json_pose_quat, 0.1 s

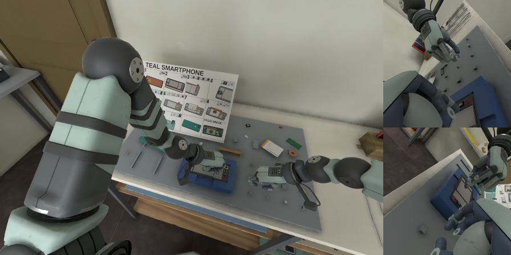R 443 -97 63, 1 6 -100, -4 100 6, 6, tips 14 26 91, 15 53 92, 6 37 62, -8 34 56. L 432 53 83, 11 -21 -97, -44 87 -23, 0, tips 18 -37 67, 15 -39 104, 5 -36 62, -8 -33 56. Base. Head 22 48. Camera 129 29 642, 62 25 -74, 37 -93 0
{"right": {"position": [0.443, -0.097, 0.063], "rotation": [0.004, -0.022, 0.999, 0.032], "gripper": 0.006, "thumb": [0.014, 0.026, 0.091], "index": [0.015, 0.053, 0.092], "middle": [0.006, 0.037, 0.062], "ring": [-0.008, 0.034, 0.056]}, "left": {"position": [0.432, 0.053, 0.083], "rotation": [0.028, -0.229, 0.966, -0.113], "gripper": 0.000, "thumb": [0.018, -0.037, 0.067], "index": [0.015, -0.039, 0.104], "middle": [0.005, -0.036, 0.062], "ring": [-0.008, -0.033, 0.056]}, "base": [0.000, 0.000, 0.000], "head": [0.380, 0.835]}

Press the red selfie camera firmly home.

{"right": {"position": [0.444, -0.145, 0.056], "rotation": [0.001, -0.035, 0.999, 0.018], "ring": [-0.008, 0.033, 0.055]}, "left": {"position": [0.438, 0.033, 0.070], "rotation": [0.035, -0.229, 0.963, -0.136], "thumb": [0.018, -0.037, 0.068], "index": [0.015, -0.040, 0.105]}}
